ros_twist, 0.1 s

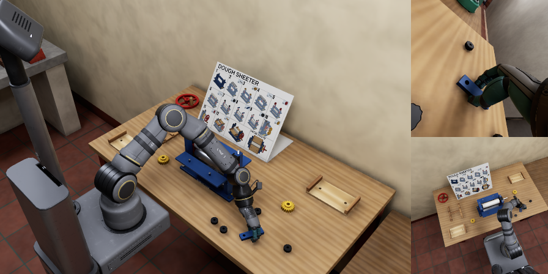R 371 -300 812, 0 0 -100, -44 -90 0, 28, tips 12 19 105, 18 59 106, 3 60 105. Base. Camera -374 -855 2015, 54 56 -64, 70 -71 -3

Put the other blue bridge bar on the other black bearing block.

twist: {linear: {x: 0.000, y: 0.000, z: 0.000}, angular: {x: 0.00, y: 0.00, z: 0.00}}
gripper: {position: 0.022}
thumb: {thumb_x: 0.000, thumb_y: -0.041, thumb_z: 0.000}
index: {index_x: 0.000, index_y: -0.016, index_z: 0.000}
middle: {middle_x: 0.000, middle_y: -0.018, middle_z: 0.000}
cmd_vel: {linear: {x: 0.000, y: 0.000}, angular: {z: 0.00}}
